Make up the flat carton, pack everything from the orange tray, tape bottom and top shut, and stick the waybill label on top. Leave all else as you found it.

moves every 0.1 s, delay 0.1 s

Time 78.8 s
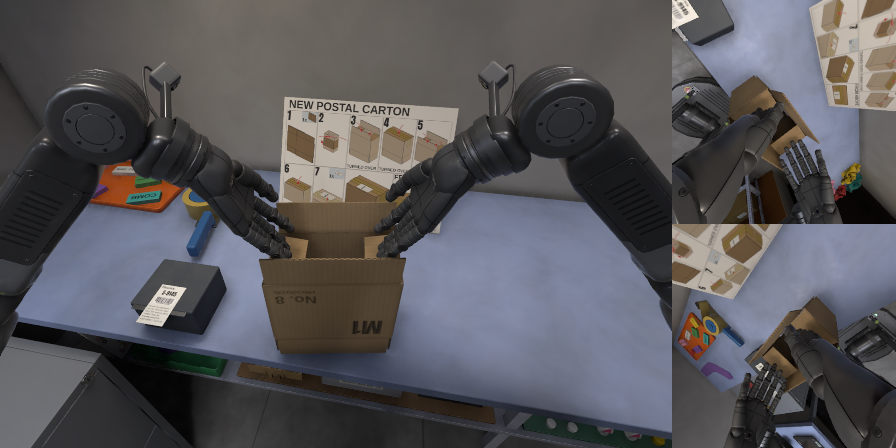C542 R510559333401512508513597519033t555604574i527644596m504659595r482646596l460620589e607575291 L493559333599512512514403481030t555396574i527359600m503343597r482355597l461381590e399579290 E498537

R507482499500500506500 L493482499500500494500i499500500l499496495
Rl499504495 L497492499
Rm500499501 Li500500499
Li500500499
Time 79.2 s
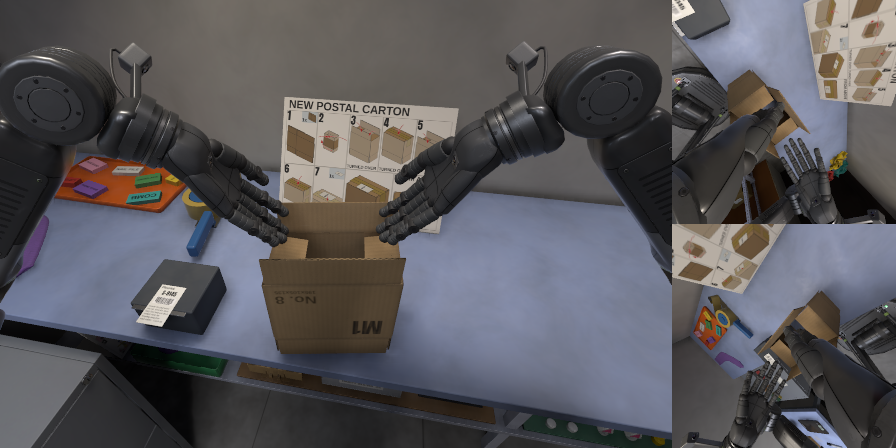C542 R513553333400505507506598519030t555604574i527644596m504654601r482645597l461620589e608575291 L491553333599505512507402482029t555396574i526360602m504344599r482355597l460380588e398578290 E498537

hold
Li501495494
hold
R500500499 L500500498
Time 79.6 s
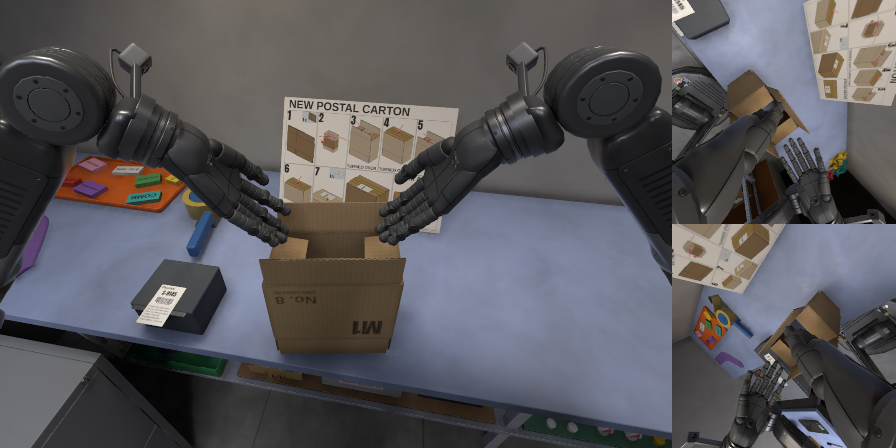C542 R513553333400505507506598519030t555604574i527644596m504653602r482645597l461620588e608575291 L491553333599505512507402482029t555396574i526360601m504344599r482355597l460379588e398578290 E498537

hold
L499500499
hold
hold
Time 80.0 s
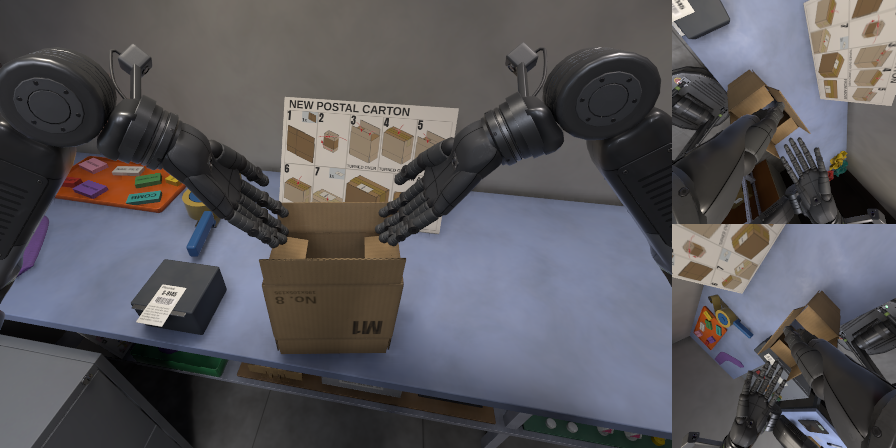C542 R513553333400505507506598519030t555604574i527644596m504653602r482645597l461620588e608575291 L490553333599505512507402482029t555396574i526359600m504344599r482355597l460379588e398578289 E498537

hold
R496492507497490502500 L504493495495504497500
R493486514494480503500 L508487491490507495500
R490483519493475503500 L511485490488508495500
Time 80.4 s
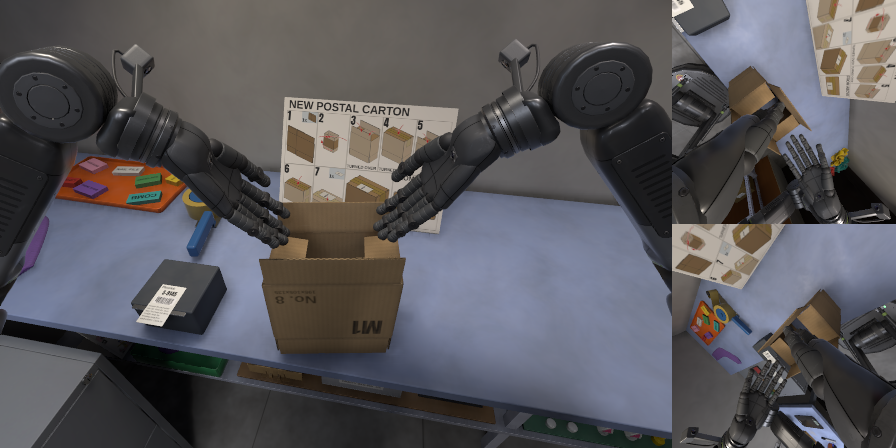C542 R511550337401502490501599514030t555604574i527644596m504653602r482645597l461621588e603574295 L492550331600502506502400490030t555396574i527359600m504344599r482355597l460379588e400578291 E498537

R489484519493476503500 L511487488489507495500l500501501
R488487522494480503500 L512489482491506496500l500498497
R486492527495485502500 L513492475494504497500
R484499533497491501500 L516497469
